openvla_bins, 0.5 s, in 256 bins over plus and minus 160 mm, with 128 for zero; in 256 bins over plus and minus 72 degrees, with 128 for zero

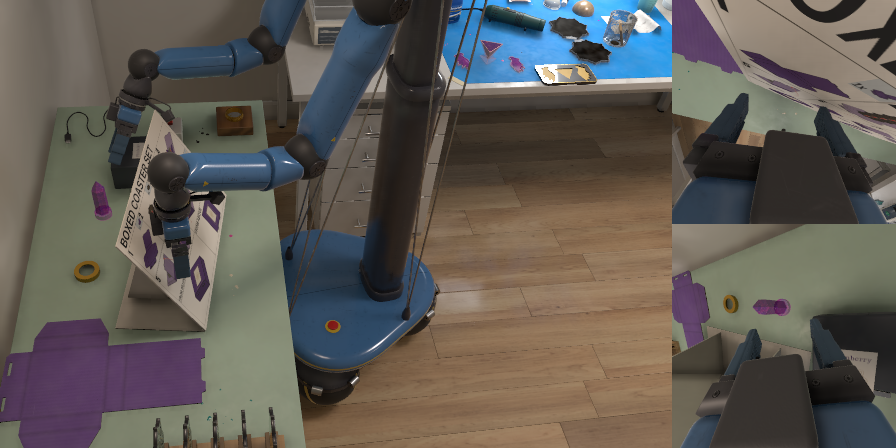R -527 -168 1718, -38 89 26, -28 -37 89, 70. L -321 61 1475, -6 69 72, -27 -70 66, 94. Base. Camera 1288, 6 -69 -72

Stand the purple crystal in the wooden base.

115 165 120 154 76 108 190 128 128 128 128 128 128 255 128 128 128
